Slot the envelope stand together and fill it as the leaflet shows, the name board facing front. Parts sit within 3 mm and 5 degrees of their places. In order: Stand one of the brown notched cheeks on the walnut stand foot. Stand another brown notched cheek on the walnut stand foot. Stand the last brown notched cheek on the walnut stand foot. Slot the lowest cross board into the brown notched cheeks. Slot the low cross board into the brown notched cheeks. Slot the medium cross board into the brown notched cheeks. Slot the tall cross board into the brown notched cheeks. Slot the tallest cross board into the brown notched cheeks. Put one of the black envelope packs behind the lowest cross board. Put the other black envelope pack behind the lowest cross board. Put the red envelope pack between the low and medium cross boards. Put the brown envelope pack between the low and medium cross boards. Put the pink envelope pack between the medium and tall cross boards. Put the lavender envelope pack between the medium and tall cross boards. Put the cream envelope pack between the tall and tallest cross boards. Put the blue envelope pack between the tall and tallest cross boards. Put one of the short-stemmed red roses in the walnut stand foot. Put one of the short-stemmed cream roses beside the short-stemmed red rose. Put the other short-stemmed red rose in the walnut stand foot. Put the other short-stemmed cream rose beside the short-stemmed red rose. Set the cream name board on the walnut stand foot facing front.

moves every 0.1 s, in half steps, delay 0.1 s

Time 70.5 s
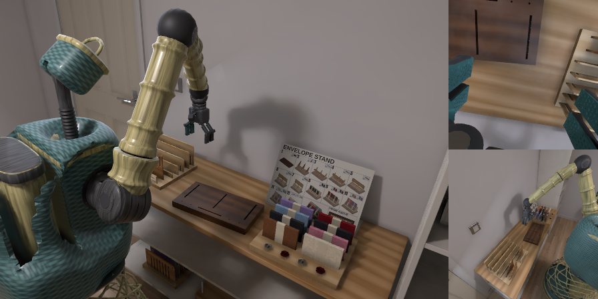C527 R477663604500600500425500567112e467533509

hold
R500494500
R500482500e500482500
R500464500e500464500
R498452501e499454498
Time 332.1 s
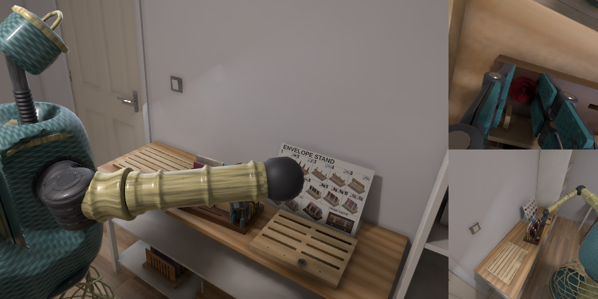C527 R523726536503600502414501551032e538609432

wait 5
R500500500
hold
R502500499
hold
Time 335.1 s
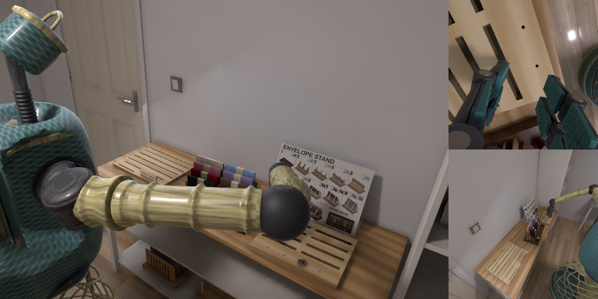C527 R555708504500600501406500466046e533608394

R548506453499464498500e492514468
R548508453497464499500
R548508453497462499503
R548508453499462498500
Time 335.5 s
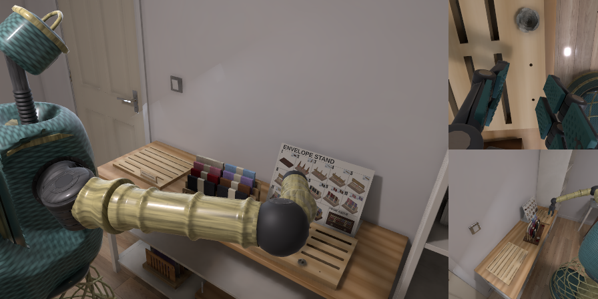C527 R566710494500600501419500442046e531611387

R546508454500464500500
R541514459500468500500
R533522468499474498500
R519526481499484498500e500516496
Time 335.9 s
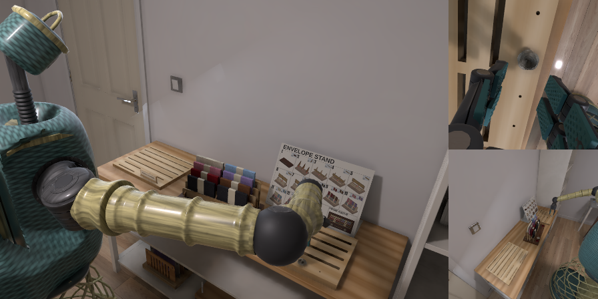C527 R576713484499600501437500422049e529612382

R506524494
R500514500
hold
R498498501
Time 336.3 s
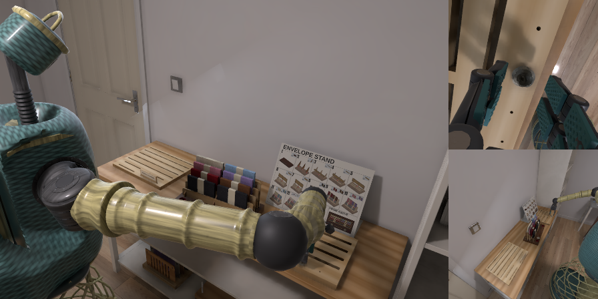C527 R579718481499600500443500418049e529614382

hold
R500502500
R500510500
R499522498
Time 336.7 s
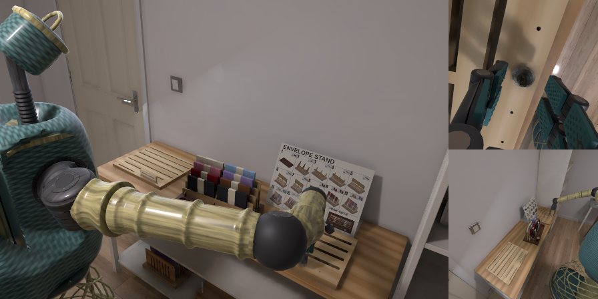C527 R579718481500600500443500418049e529614382

R497534499498498501500
R497540499
R498532501
R500520500
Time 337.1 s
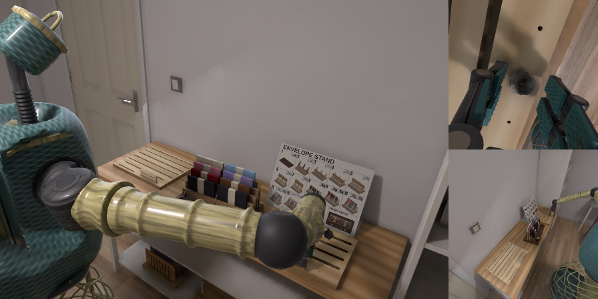C527 R578725481499600499444499417049e530616385

R500508500
R498502501
hold
R498498501499500498486
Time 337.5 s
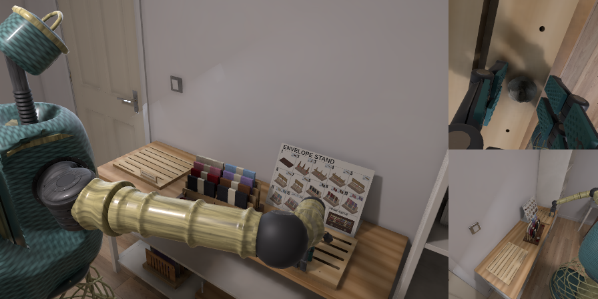C527 R579728481499600499444499417049e531617386

hold
hold
hold
R500500500500500500497
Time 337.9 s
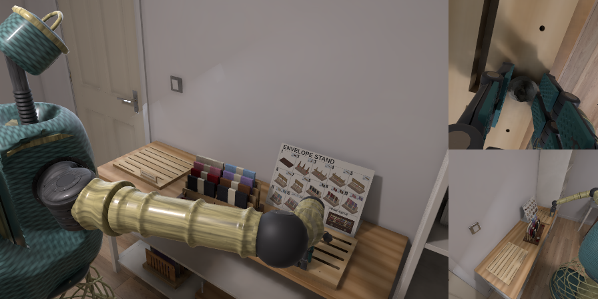C527 R579727481500600499444499417035e531616386

hold
R498500501500500500493
hold
hold
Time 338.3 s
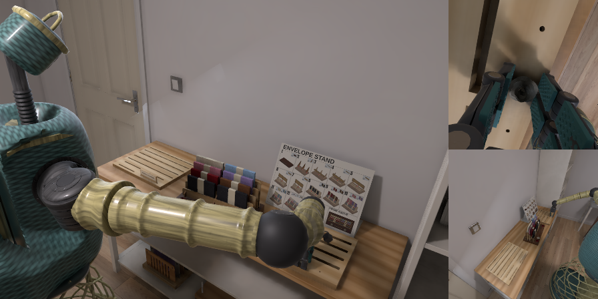C527 R579727481500600499444499417032e531616386

hold
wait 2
R498484501e497504490
R498464501e495498487
R500440500
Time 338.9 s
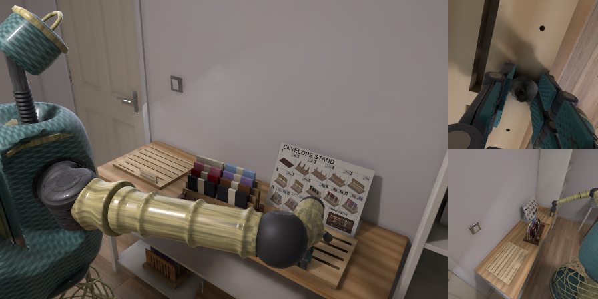C527 R579726481500600499444499417031e531617385

R496424502
R484412513
R470412528
R449436548e502480512
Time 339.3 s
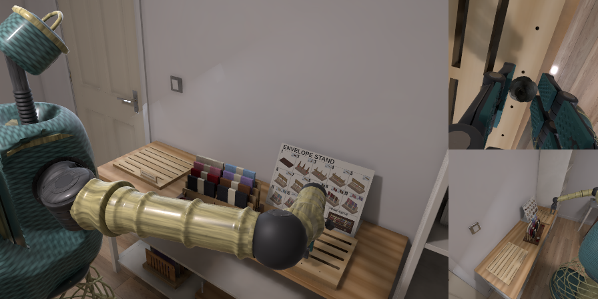C527 R577712482500600500444500417031e529612381

R431468565498498501500e510486531
R420492571e514488542
R418498575501498502500e515486549
R418500575501496502500e515486553
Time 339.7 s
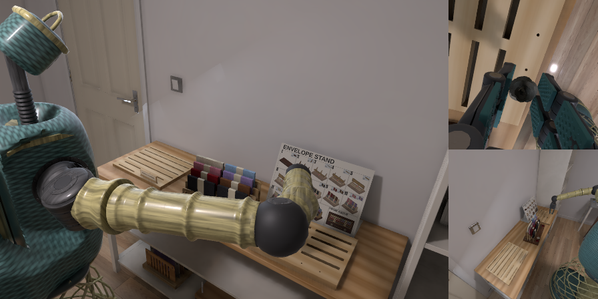C527 R564703494500600499444499417031e530608386

R418498575e516486558
R417500577500498500500e516488567
R419500576500498500500e514486568
R418500575501496502500e513486573
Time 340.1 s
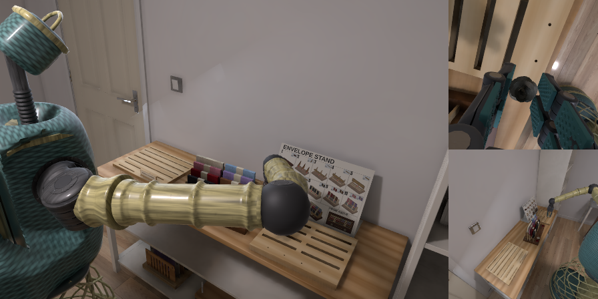C527 R547703510500600499446499416031e534605399

R419500574e511488574
R417500573500498500500e509488579
R417502573500498500500e507490583
R421502573503496501500e504492582
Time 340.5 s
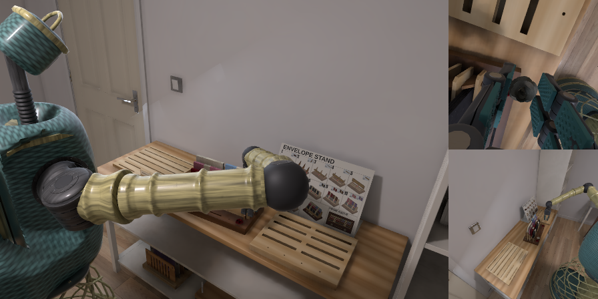C527 R530703526500600498448499415031e536602416

R426510568e502496579
R444528551e502506565
R464546531500498500500e503522551
R484544513
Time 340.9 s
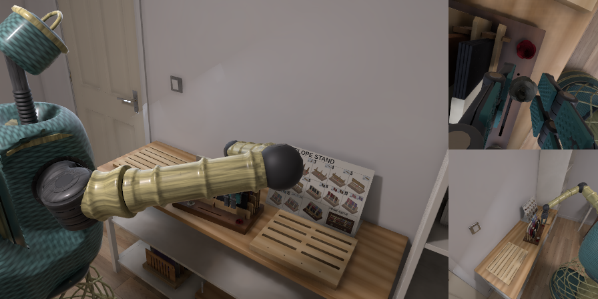C527 R515706540501600499449499414031e537601433

R495532503
R498514501
hold
hold
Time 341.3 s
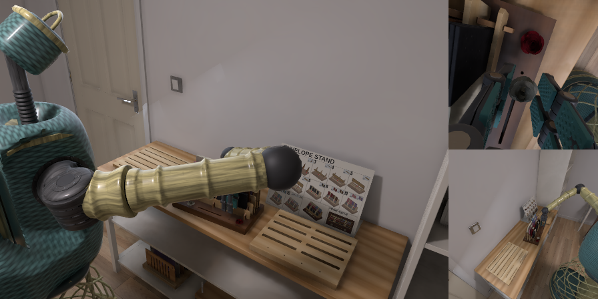C527 R513713542500600499450499413031e537605437

hold
R502510499
R502518499
R501526497500502500500
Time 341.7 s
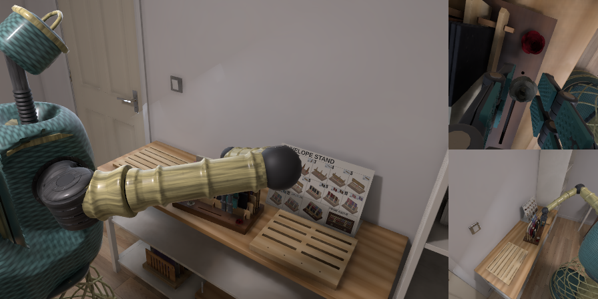C527 R513714542500600499450499413031e537605438

R499528498
R500526500e502518504
R500522500e503518501
R500518500
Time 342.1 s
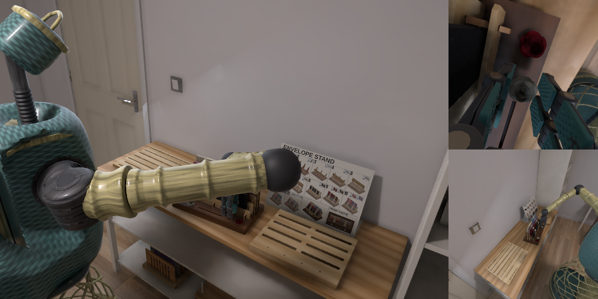C527 R513719542500600499449499414031e537608439

R499514503
R498510501
hold
hold
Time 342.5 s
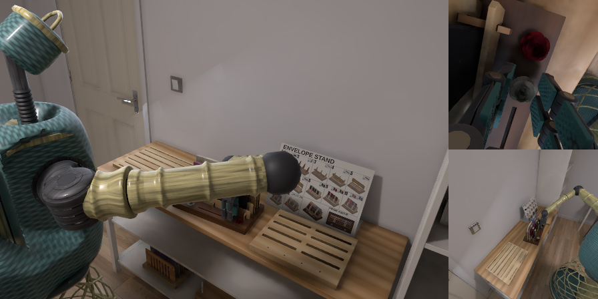C527 R513723542500600499449499414031e538610440

hold
R500506500
R500516500
R498518501
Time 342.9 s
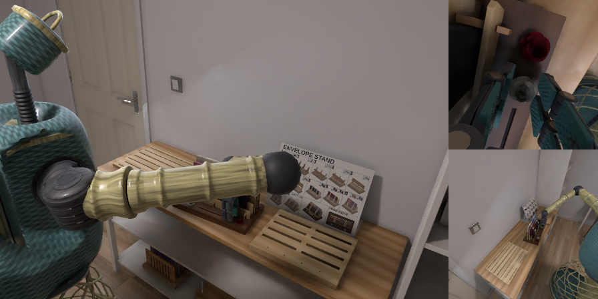C527 R513724542500600499449500414031e538610440

R497516499
hold
hold
R500502500500500500510
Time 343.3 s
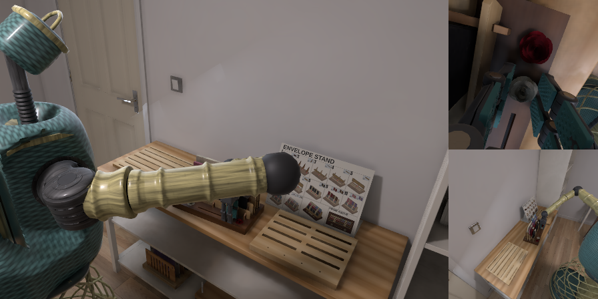C527 R513726542501600499449500414031e538611441

R500502500500500500509
hold
hold
hold
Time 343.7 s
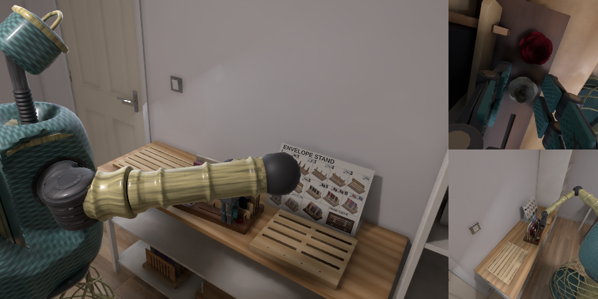C527 R513726542501600499449500414040e538611441

hold
R498484501
R498462501e500486487
R498428501e497470479
R499404498e495456473
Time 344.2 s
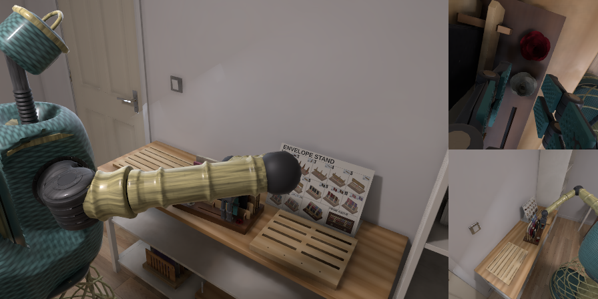C527 R513721542501600499449500414040e538609440

R501392502e492446473
R496392505e491450480
R480398518e489452501
R461410533498502501497e488454525
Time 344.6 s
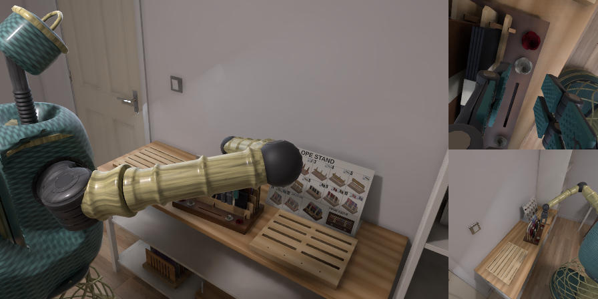C527 R512698543501600500449500414040e536599434

R437442551e488466557
R421472564498502501497e487476580
R413490570498504501500e484486595
R414492572e481488595
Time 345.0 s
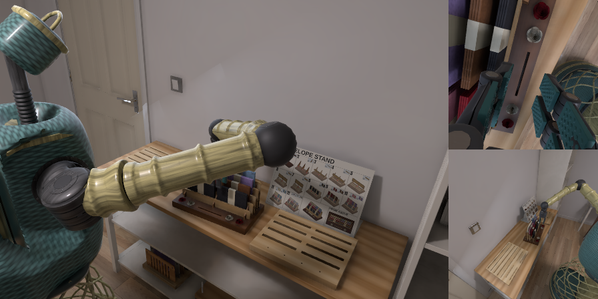C527 R498688554500600499448499415036e534592444

R413494570501502502500e477488592
R411492571501504502497e472488595
R413494570e469492594
R413494570500502500500e466494592
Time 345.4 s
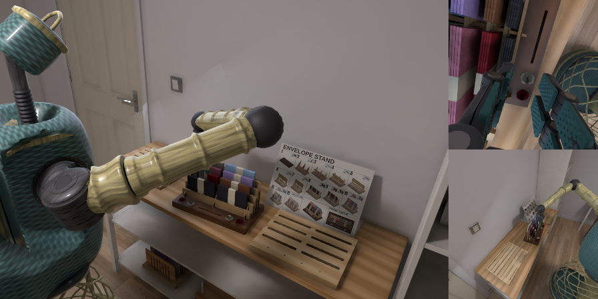C527 R480686569500600499446499416033e528589465

R413494570503504501500e461496592
R412494569503504501497e458496589
R414494568e455500588
R413494570500502500500e450500589
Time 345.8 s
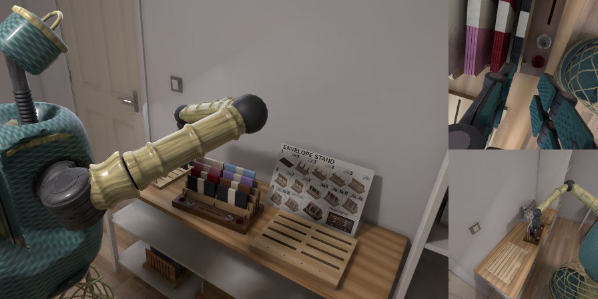C527 R461685584500600499444499417030e520587486

R413494570500504500500e445500587
R413494570500504500497e443502584
R415492569e442504577
R415492569503502501500e440504574
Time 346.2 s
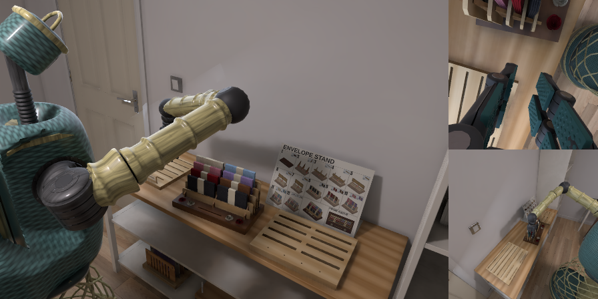C527 R443683600500600498442499419027e508588505

R415494569503504501500e436508574
R413494570503504501497e431510574
R414504568500502500500e429514571
R421518564500502500500e429520566
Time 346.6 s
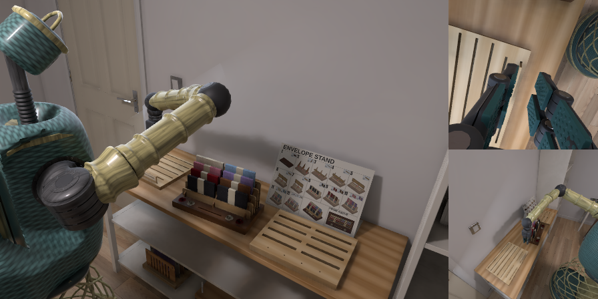C527 R425682615500600499440499420024e494589522

R440544549e446532552
R463568529503502501500e468544538
R486584512e486546524
R497590504e493548517
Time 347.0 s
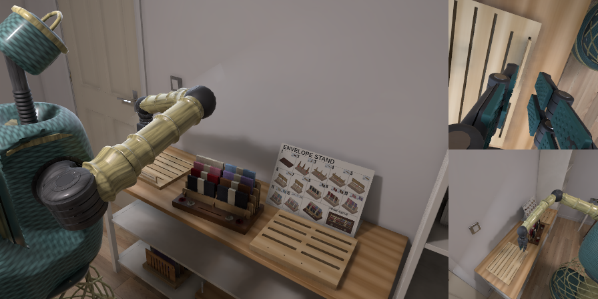C527 R413693624500600498439498421024e482596534

R502588499e500548512
R502578499e500544509
R501558497e498534508
R499536498
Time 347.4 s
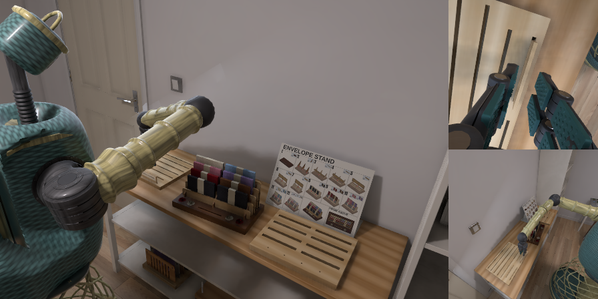C527 R413711625500600499439499421024e480606537

R499516498
hold
R502500499
hold
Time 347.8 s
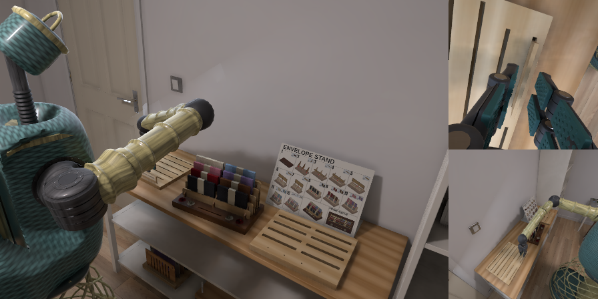C527 R413714624500600499439499421024e480609538

hold
hold
R501512497
R502526492
